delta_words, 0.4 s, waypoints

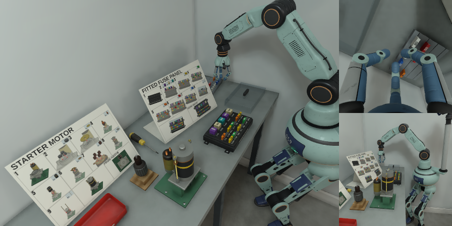R 266 671 1209, 1 100 0, -84 1 54, 26, tips 0 -21 147, 18 10 147, -18 10 147. Base. Camera 774, -6 60 79, 100 10 0

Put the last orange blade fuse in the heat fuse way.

R left 26 down 30 away 126 ccw 2 open 1i500500500m500500500 B500500500
